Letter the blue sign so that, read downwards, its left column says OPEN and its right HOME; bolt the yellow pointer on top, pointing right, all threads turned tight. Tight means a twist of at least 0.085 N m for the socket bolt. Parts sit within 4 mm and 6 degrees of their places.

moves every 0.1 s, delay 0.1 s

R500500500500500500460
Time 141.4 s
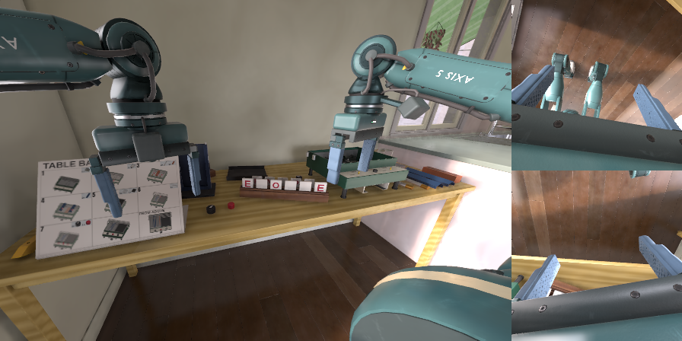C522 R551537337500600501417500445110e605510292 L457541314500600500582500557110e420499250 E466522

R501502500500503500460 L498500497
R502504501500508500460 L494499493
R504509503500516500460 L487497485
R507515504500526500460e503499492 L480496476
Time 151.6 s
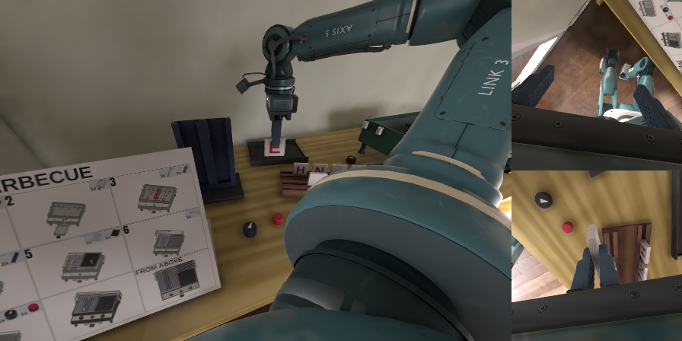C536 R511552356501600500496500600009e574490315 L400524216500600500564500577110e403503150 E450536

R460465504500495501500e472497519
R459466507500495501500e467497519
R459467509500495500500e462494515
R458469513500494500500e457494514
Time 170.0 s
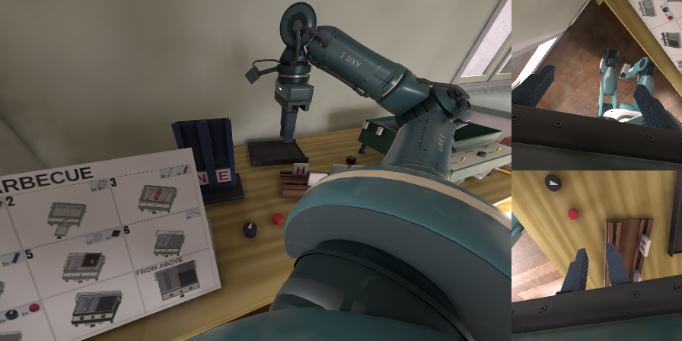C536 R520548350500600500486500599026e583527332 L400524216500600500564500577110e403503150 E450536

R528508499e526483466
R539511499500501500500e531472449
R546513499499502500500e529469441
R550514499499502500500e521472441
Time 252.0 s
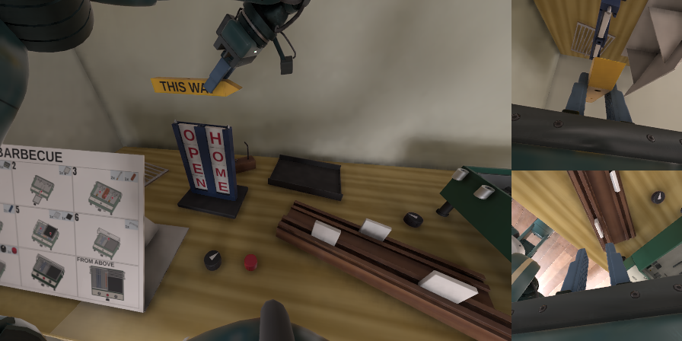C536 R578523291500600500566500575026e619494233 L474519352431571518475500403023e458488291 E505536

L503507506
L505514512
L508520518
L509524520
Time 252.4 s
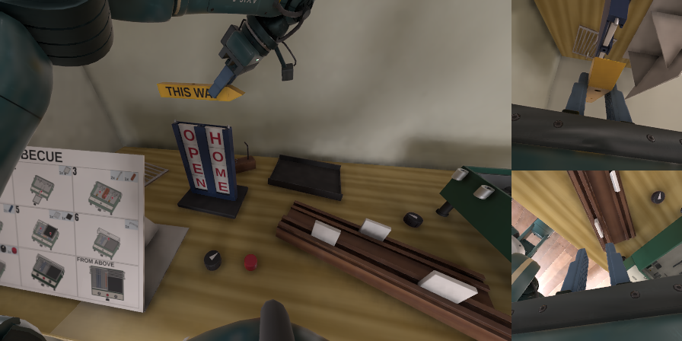C536 R578523291500600500566500575026e619494233 L475523356431571517476500403023e460490293 E505536

L508522519
L505516514500501500500
L504510509
L502504504500500500500
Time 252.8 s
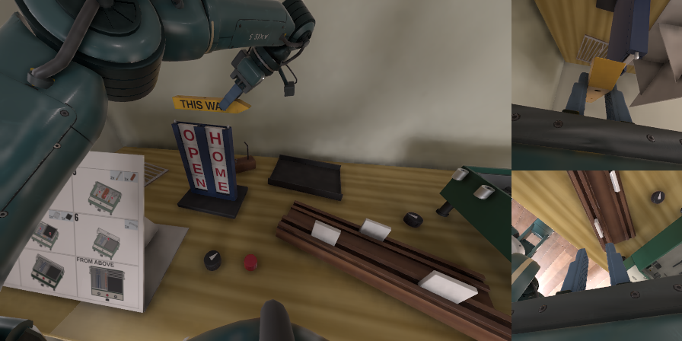C536 R578523291500600500566500575026e618494233 L478532363432571518475500403023e466499297 E505536

hold
hold
L498500494
L496501488
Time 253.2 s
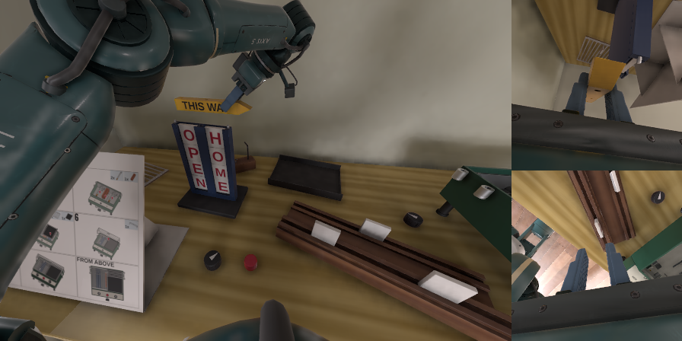C536 R578523291500600500566500575026e618494233 L478533364431571517475500403023e467500298 E505536

L495502482
L494502478
L495502480
L496502486
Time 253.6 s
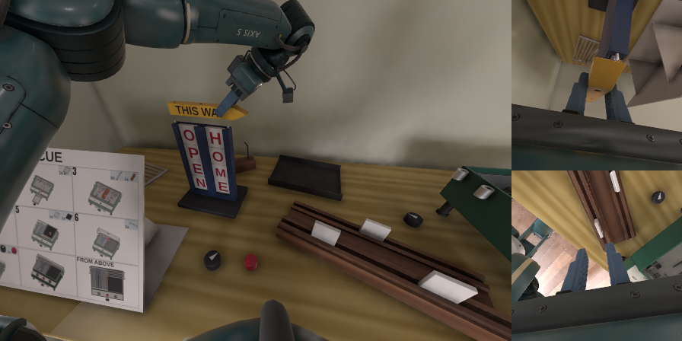C536 R578523291500600500566500575026e619494233 L476533356431571518475500403023e460494296 E505536

L498501493
L499500497
hold
hold
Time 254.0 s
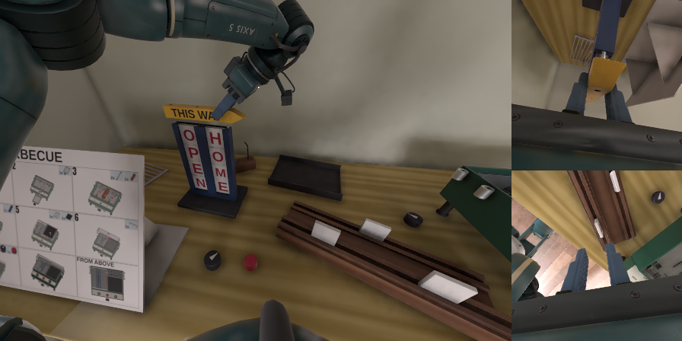C536 R578523291500600500566500575026e619494233 L475534353432571517475500403023e456491294 E505536

hold
hold
L501500501
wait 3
L500501499
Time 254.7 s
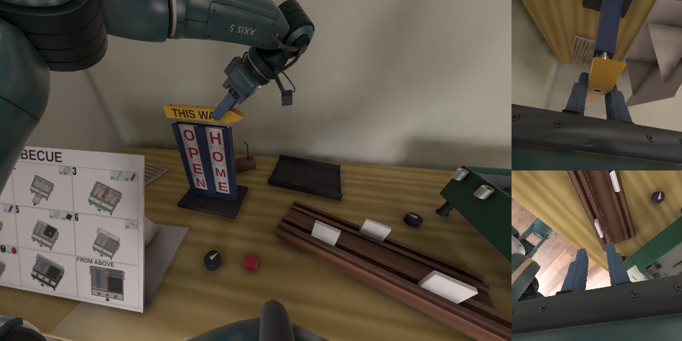C536 R578523291500600500566500575026e619494233 L476534353432571517475500403023e457491294 E505536

L500502500
L500503500
L500504500
L500505500
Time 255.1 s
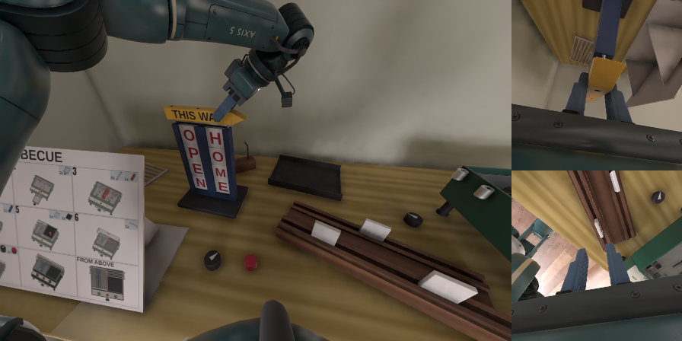C536 R578523291500600500566500575026e619494233 L476535353432571517475500403023e457492295 E505536

L500505500
L500504500
L500504500
L500504500
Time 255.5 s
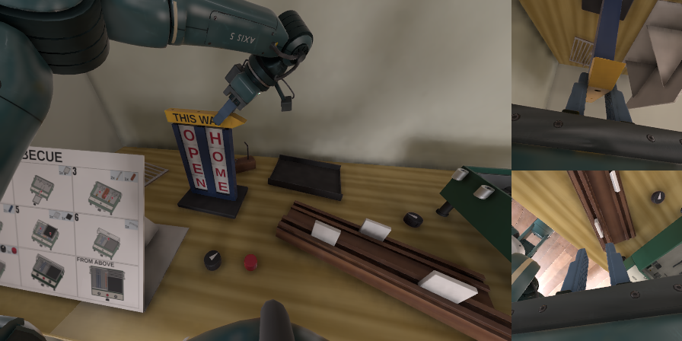C536 R578523291500600500566500575026e619494233 L476537353431571517475500403023e456492295 E505536

L500505500
L500505500
L501505500
L500500500500500500500
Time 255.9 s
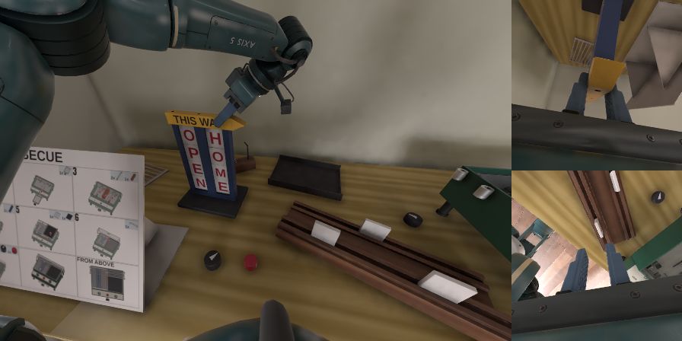C536 R578523291500600500566500575026e618494233 L475538353431570518475500403023e456493296 E505536

hold
hold
hold
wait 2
L500500500500500500517
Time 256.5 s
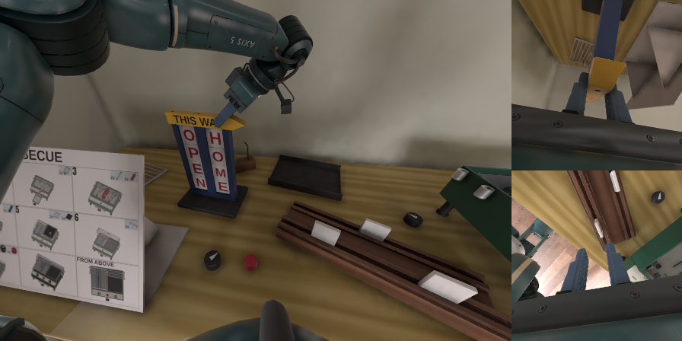C536 R578523291500600500566500575026e618494233 L475538353431570518475500403023e456492295 E505536

hold
hold
L500500500499500499500
L500499500
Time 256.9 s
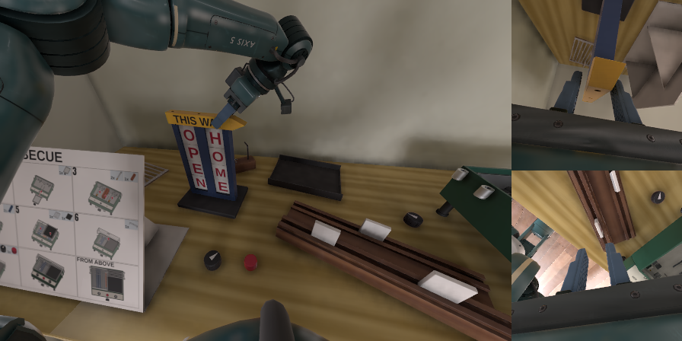C536 R578523291500600500566500575026e619494233 L476538353431570518475500403040e456492295 E505536

L500494500500500500500
L500486500
L499477498500500498500
L497471495499500495500
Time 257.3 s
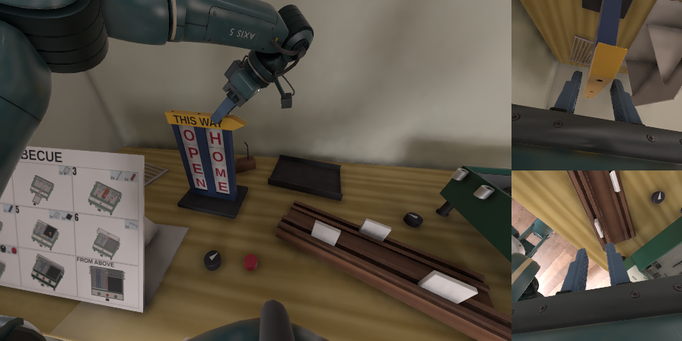C536 R578523291500600500566500575026e618494233 L475534353432571517475500403040e456492295 E505536

L490473488498500492500
L482480479497500490500
L473488470496500487500
L468493464496500484500
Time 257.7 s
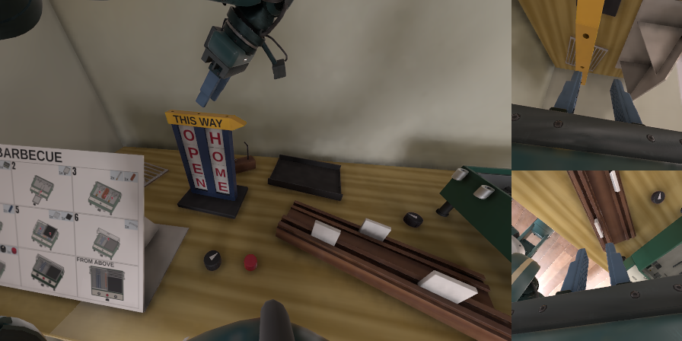C536 R578523291500600500566500575026e618494233 L470524346442580515475500403040e448486290 E505536

L466497462496500483500
L466500461495500484500
L466502460495499484500
L465502460495499483500e440512471
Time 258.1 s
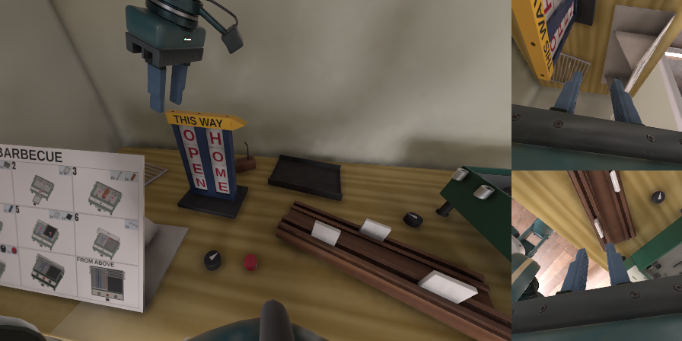C536 R578523291500600500566500575026e619494233 L455523329463593510475500403040e420482281 E505536

L465501460495500483500
L466501461495500484500
L469500464495500485500
L473499469495500487500
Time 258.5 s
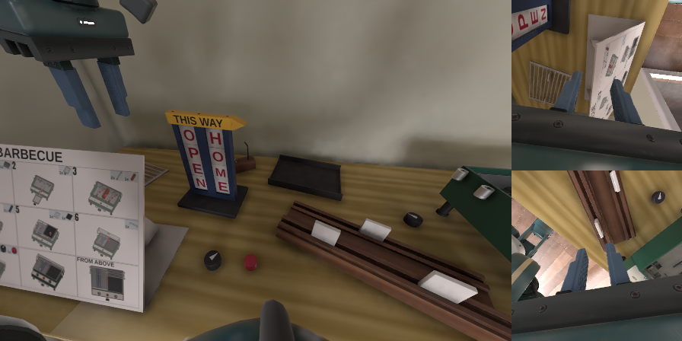C536 R578523291500600500566500575026e619494233 L441523312488599504475501403040e394490267 E505536

L481499478496500491500
L489499486498500495500
L495499494499500498500
hold
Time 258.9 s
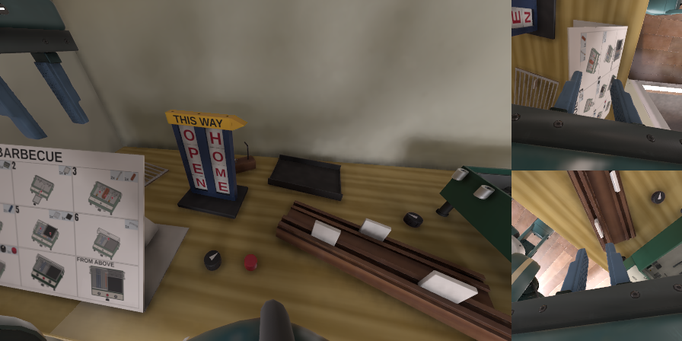C536 R578523291500600500566500575026e619494233 L434523303500600501475501403040e382500260 E505536

hold
hold
B499501503
B498506513
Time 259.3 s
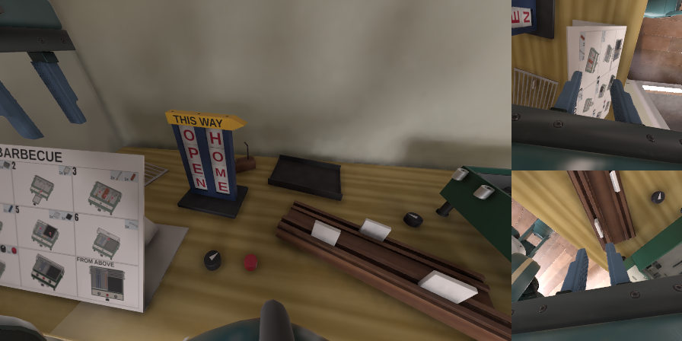C536 R578523291500600500566500575026e619494233 L434523303500600500475500403040e382500260 E505536

B495512527
B492518541
B490523553
B488527562
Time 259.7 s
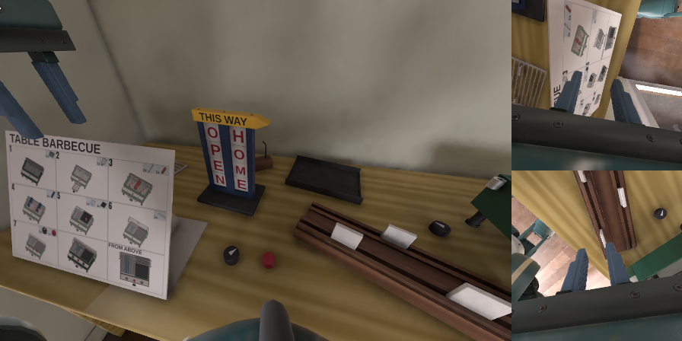C536 R578523291500600500566500575026e620494231 L434523303500600500475500403040e384500263 E505536

B486530568
B485531572
B485531572
B486530570
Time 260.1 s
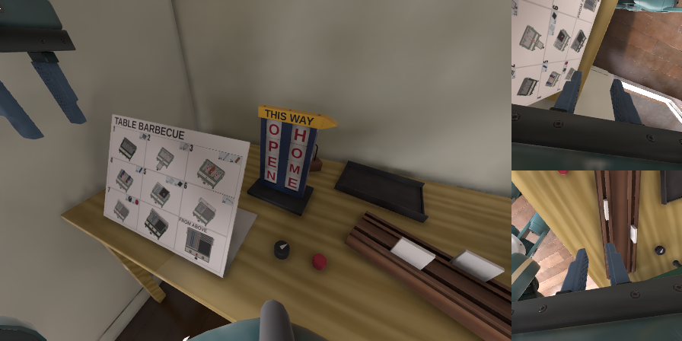C536 R578523291500600500566500575026e621494230 L434523303500600500475500403040e385500264 E505536

B487527564
B489524556
B491519545
B494514533
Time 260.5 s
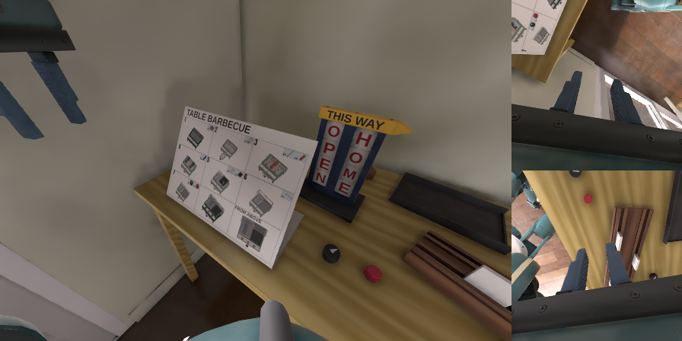C536 R578523291500600500566500575026e620494231 L434523303501600500475500403040e384501262 E505536

B496508519
L501500500
hold
hold
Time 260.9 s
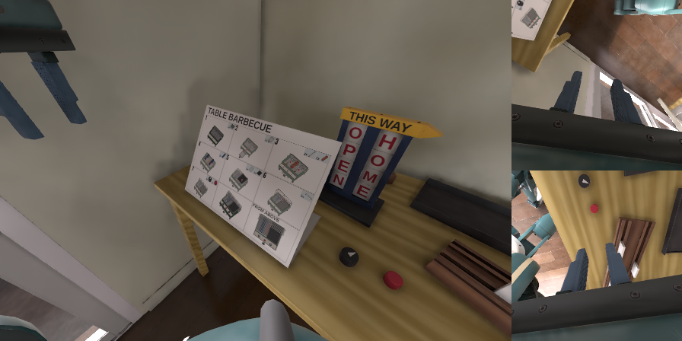C536 R578523291500600500566500575026e618494233 L434523303501600500475500403040e382501260 E505536

hold
hold
R500499500 L500499500
R500494500e500494500 L500494500e500494500
R500486500e500486500 L500486500e500486500
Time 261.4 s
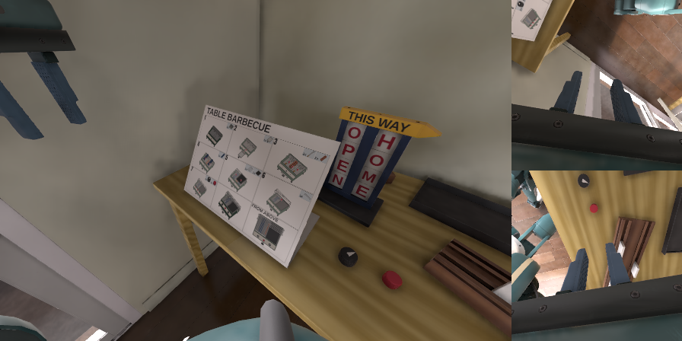C536 R578523291500600500566500575026e618494233 L434523303500600500475500403040e382500260 E505536

R500480500e500480500 L500479500e500480500
R500475500e499477500 L500475500e501477500
R500474500e498476500 L500474500e501477500
R500477500e499478500 L500478500e500479500
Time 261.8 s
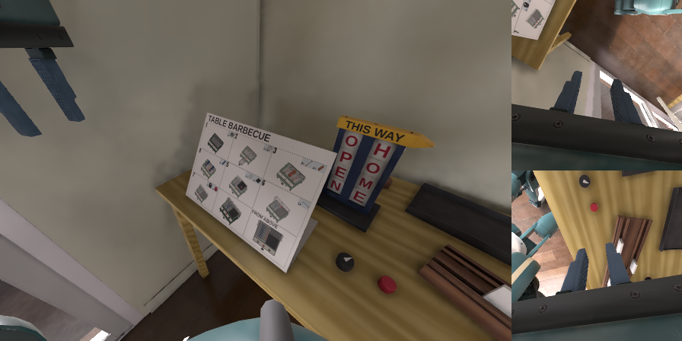C536 R578522291500600500566500575026e618494233 L434522303500600500475500403040e382500260 E505536

R500480500e500480500 L500480500e500480500
R500482500e501481500 L500482500e500481500
R500481500e500480500 L500481500e500480500
R500480500e500480500 L500480500e500480500
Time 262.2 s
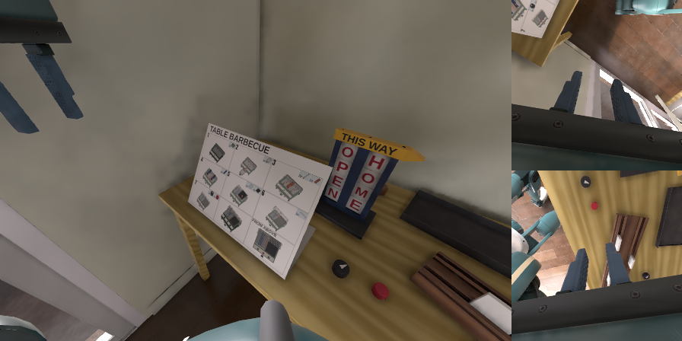C536 R578521291500600500566500575026e618493233 L434521303500600500475500403040e382500260 E505536

R500482500e501481500 L500482500e499481500
R500488500e503484500 L500488500e498484500
hold
hold
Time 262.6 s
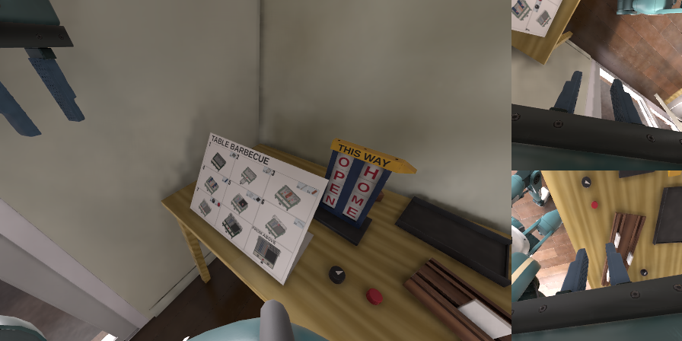C536 R578523291500600500566500575026e618494233 L434523303500600500475500403040e382500260 E505536

R500500500
hold
hold
E497500
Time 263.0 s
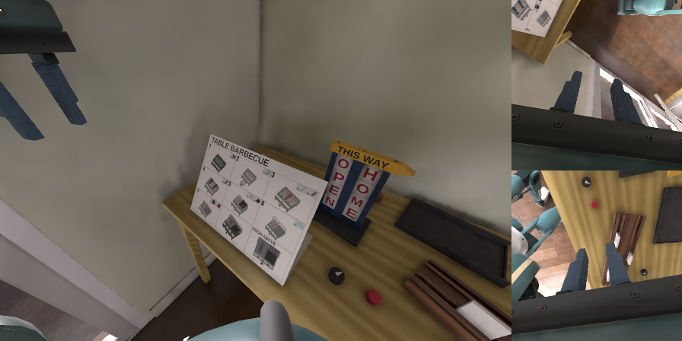C536 R578523291500600500566500575026e619494233 L434523303500600500475500403040e382501260 E505536

E479500
E448501
E416501
E396502
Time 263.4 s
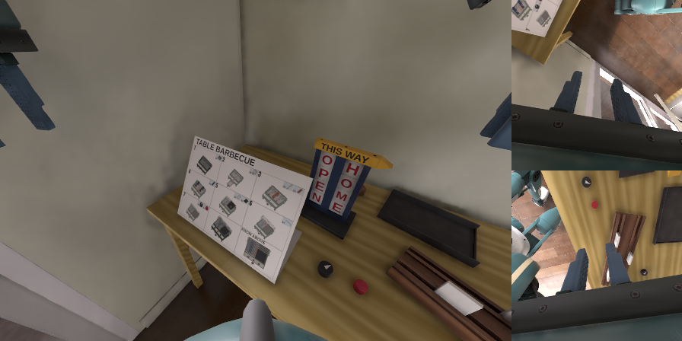C536 R569523300500600500556500583026e617494248 L425523294500600500487500401040e379501245 E498536

E395502
E414501
E447501
hold
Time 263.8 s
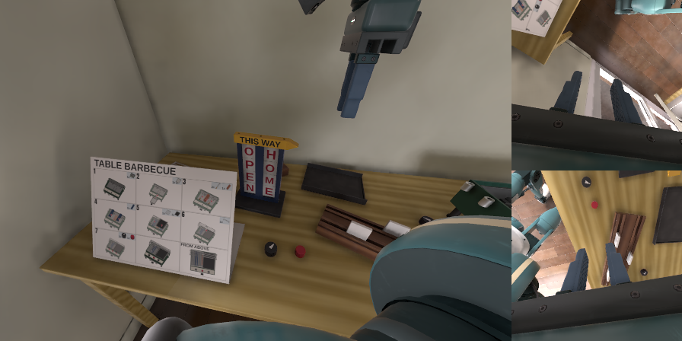C537 R533523322500600500518500598026e598494294 L404523258500600500529500404040e382500194 E474536

hold
hold
hold
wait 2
R505499502500501502515
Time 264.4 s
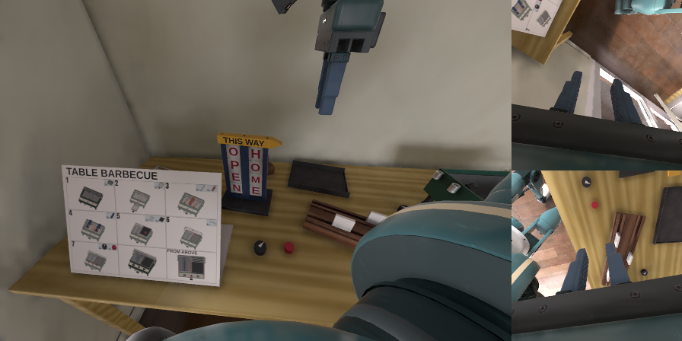C537 R528523324500600500512500599026e594494299 L402523252500600500534500406040e384500187 E471537

R512498505500502504500e511507494
R522500511501504507500e520513489
R530503518502506510500e527523488
R535509525503507512500e530540497
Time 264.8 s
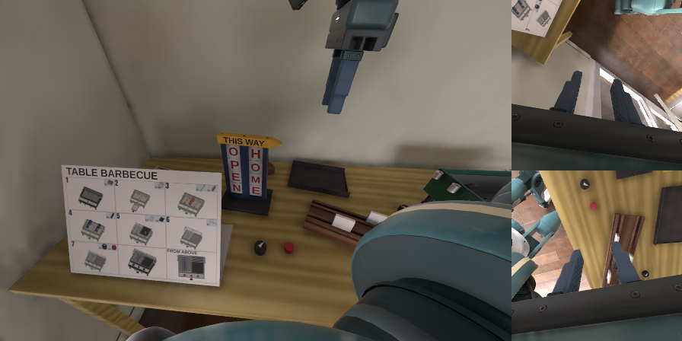C537 R533523327494600500516501599041e600497297 L402523252500600500534500406040e384500187 E471537

R536514530503508513500e528556507
R533518535504508514500
R529522537504508514500
R523526539505508513500
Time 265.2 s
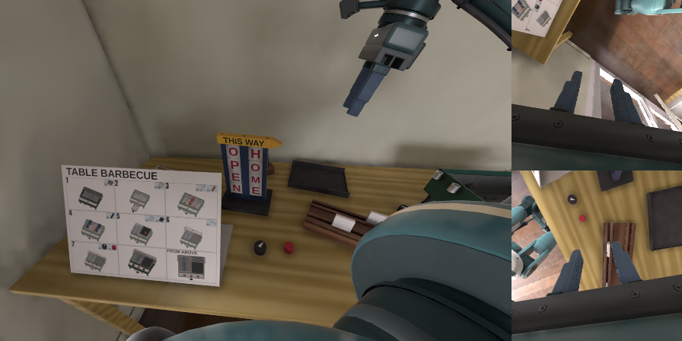C537 R548528339474596507527501596041e611519298 L402523252500600500534500406040e384500187 E471537

R518529541505509513500
R511531543506509513500
R504532543507509513500
R498533542507509513500
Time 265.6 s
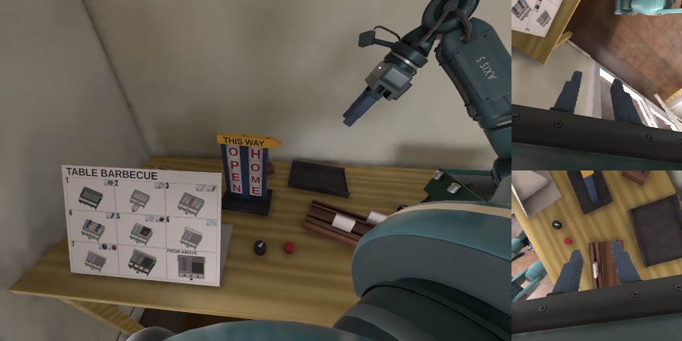C537 R556540357456588518539501592041e612544303 L402523252500600500534500406040e384500187 E471537

R492534542507508513500
R486534540507508512500
R481533538507508511500
R477533536506506508500
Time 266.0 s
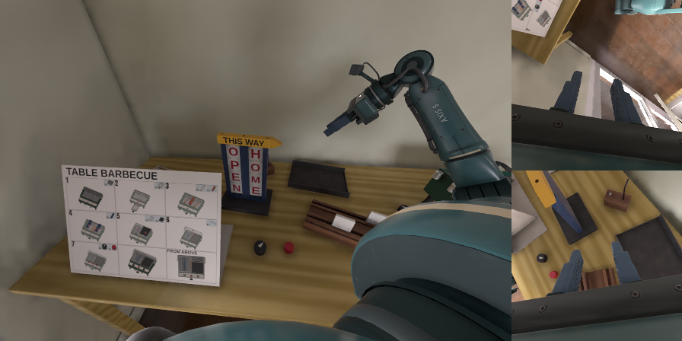C537 R553555375443575532549501587041e608561304 L402523252500600500534500406040e384500187 E471537

R474533534504504505500
R471532532
R469532530
R466531528
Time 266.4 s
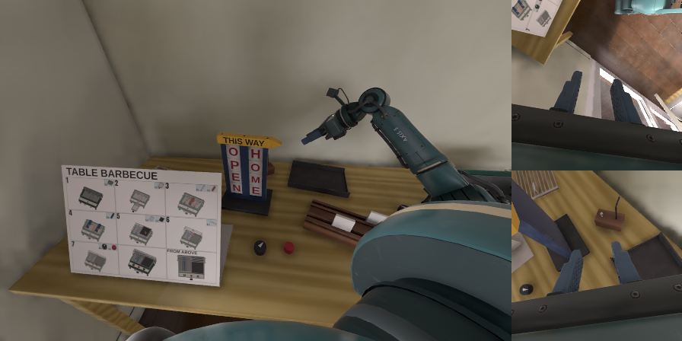C537 R542569390439568540554500584041e603566307 L402523252500600500534500406040e384500187 E471537

R464530527
R463529526
R462528525
R461528524500500500500
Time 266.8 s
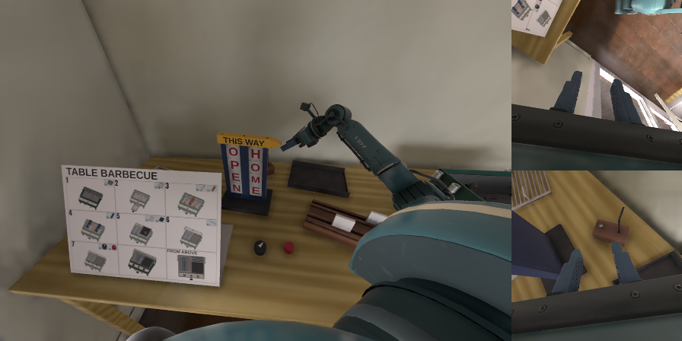C537 R527583402439568540555500584041e590573317 L402523252500600500534500406040e384500187 E471537

R462528523
R466526523
R471524521
R480518516
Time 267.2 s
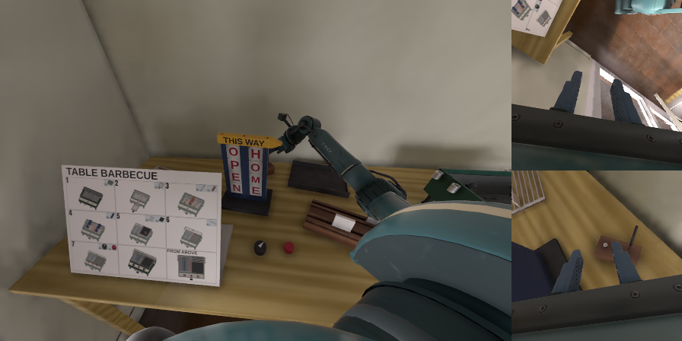C537 R510595412438568539554501584041e573577324 L402523252500600500534500406040e384500187 E471537

R490511511
R498505506
R500502502501500500500
hold
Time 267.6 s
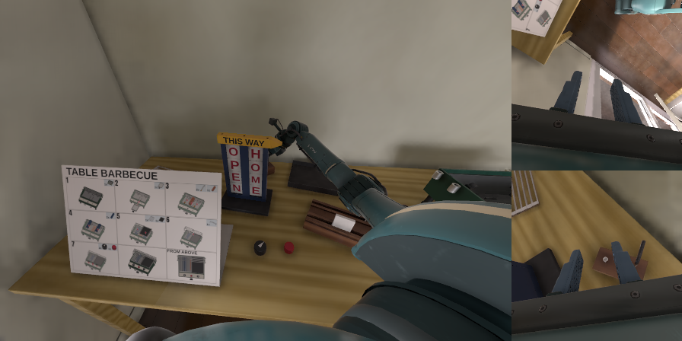C537 R504601417439568539555501584041e565577327 L402523252500600500534500406040e384500187 E471537

hold
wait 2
R501499500
hold
R501499501
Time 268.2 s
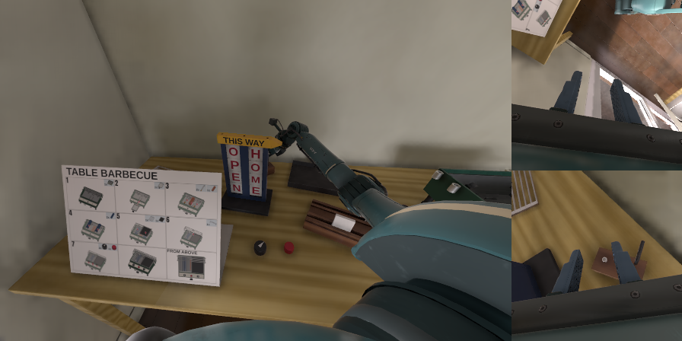C537 R505601417439568540554500584041e565577327 L402523252500600500534500406040e384500187 E471537

hold
R500500500
hold
R500503500500500500482
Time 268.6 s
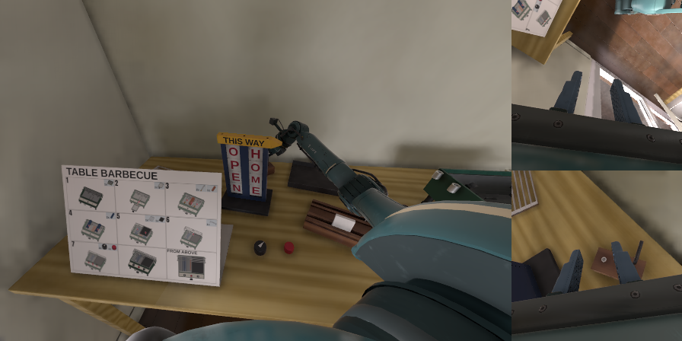C537 R505600418439568540554500584041e565577327 L402523252500600500534500406040e384500187 E471537

R499508501
R496518503e490506499
R494528505e485508499
R493531505500501500500
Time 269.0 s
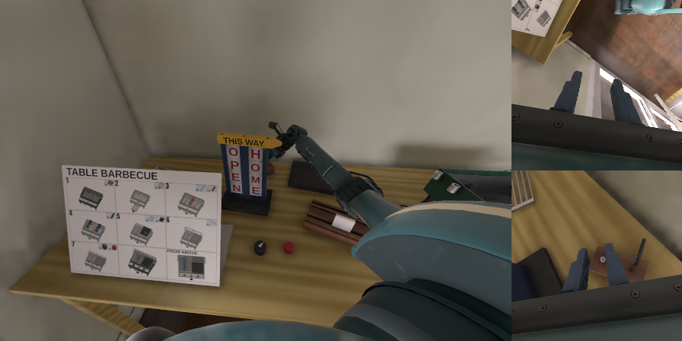C537 R504606419438568540554500584023e564578327 L402523252500600500534500406040e384500187 E471537

R495528504
R497523502
R498517501
R500511500
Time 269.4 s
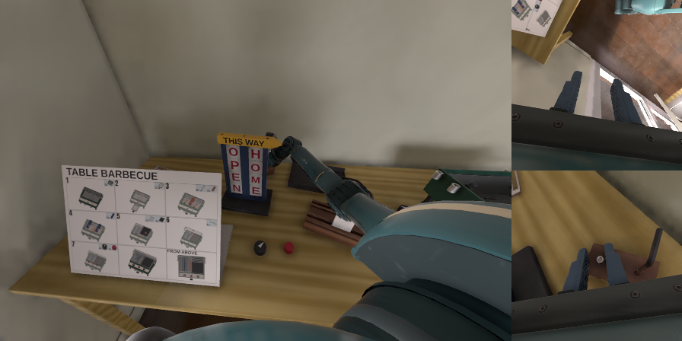C537 R502618420439568540555500583023e558581326 L402523252500600500534500406040e384500187 E471537

hold
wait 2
R500500500
R500501500
R500503500
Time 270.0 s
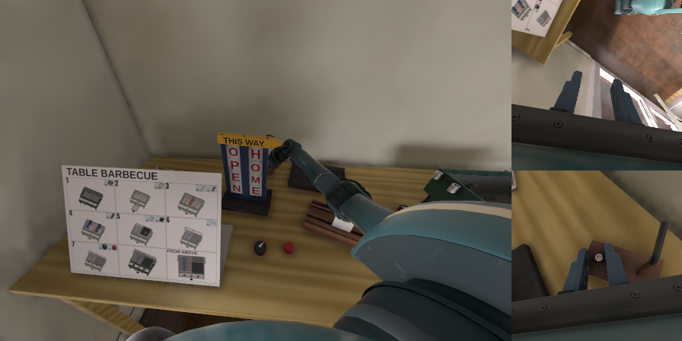C537 R502619420439568541555500583023e558581326 L402523252500600500534500406040e384500187 E471537

R500504500
R500505500
R500500500
hold
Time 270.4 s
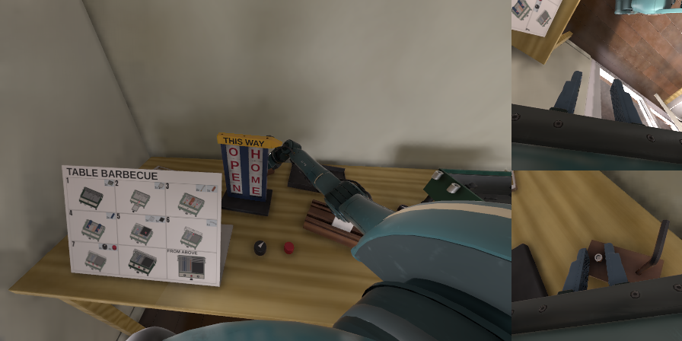C537 R502620420439568541555500583023e557581326 L402523252500600500534500406040e384500188 E471537

hold
hold
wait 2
R500499500
R501498500500500500477
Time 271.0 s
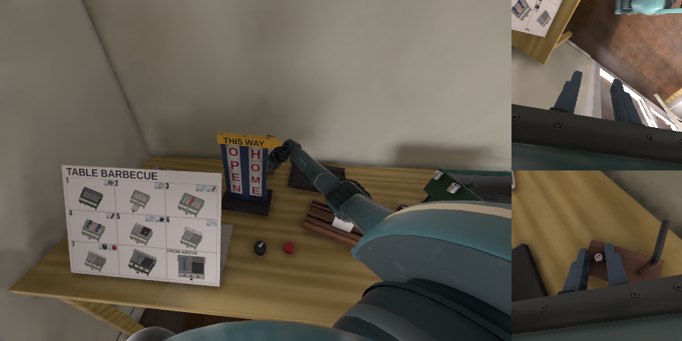C537 R502620420439568540555500583023e557581326 L402523252500600500534500406040e384500187 E471537

R501498500
R500499500
hold
hold
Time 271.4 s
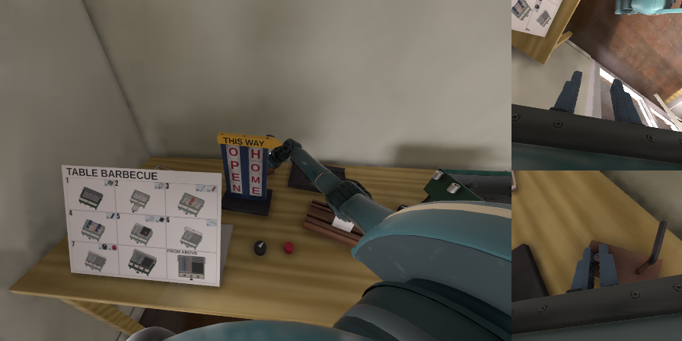C537 R502619420439568541555500583009e558581326 L402523252500600500534500406040e384500187 E471537

hold
hold
hold
R499500500
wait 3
R499494500
R500486499
R500473499500498500500
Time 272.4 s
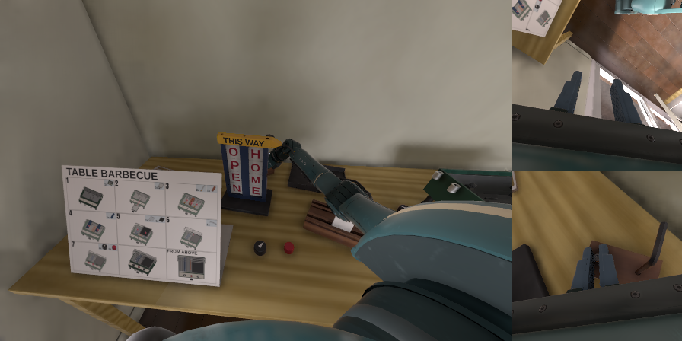C537 R502619420439568540555500583009e558581326 L402523252500600500534500406040e384500187 E471537

R500463497500496500500
R500455490500493500500
R499452483500490500500
R499451479499489500500
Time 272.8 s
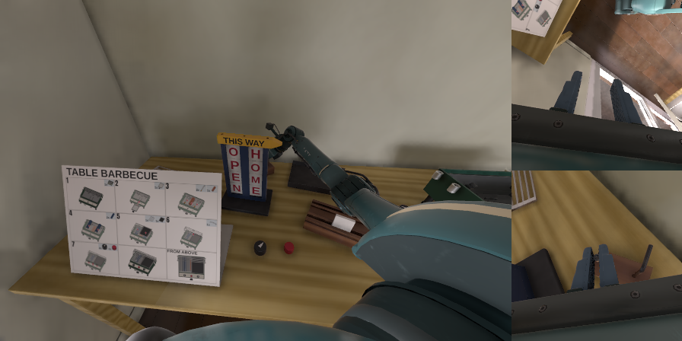C537 R501604418437568537550500587009e562577328 L402523252500600500534500406040e384500187 E471537

R499452476499489500500
R499453475500489500500
R499454474500489500500e506489503
R499455472500488500500e502489504
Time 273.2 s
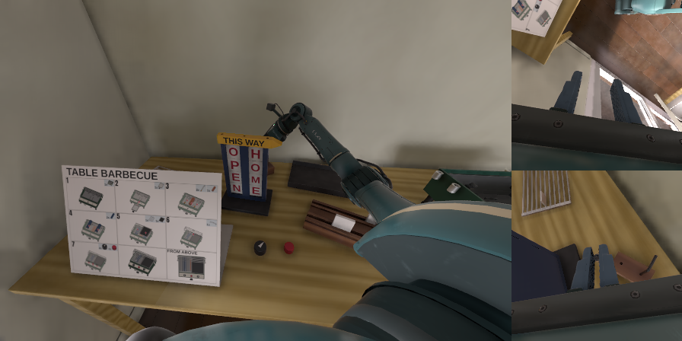C537 R501582408432568526535500594009e567571329 L402523252500600500534500406040e384500187 E471537

R499456471499488500500
R499455471499489500500
R499456470500489500500
R499458468500489500500
